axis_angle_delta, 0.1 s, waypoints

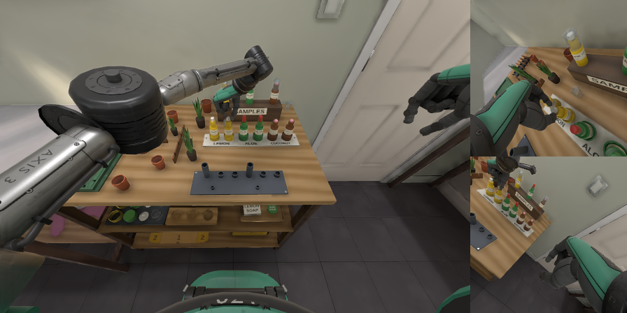R 391 -370 272, 0 0 -100, 98 18 0, 10, tips 15 29 125, 15 65 125, 6 43 74, -10 40 66, -21 39 59. L 639 26 123, -1 0 -100, -46 -89 0, 7, tips 15 -32 125, 16 -63 126, 7 -44 66, -10 -41 59, -22 -41 53. Base. Head 0 42. Camera 133 0 463, 66 0 -75, 0 -100 0

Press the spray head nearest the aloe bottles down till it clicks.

right position: 0.0 0.0 0.0; gripper: 1.0; thumb: 0.0 0.0 0.0; index: 0.0 -0.1 0.0; middle: 0.0 0.0 0.0; ring: 0.0 -0.1 0.0; little: 0.0 0.0 0.0
left position: 0.0 0.1 0.9; gripper: 1.0; thumb: 0.0 0.3 0.0; index: 0.0 0.0 0.0; middle: 0.0 -0.1 0.3; ring: 0.0 0.1 0.4; little: 0.1 0.2 0.3
base: 0.0 0.0 0.0
head: 0.0 -0.3
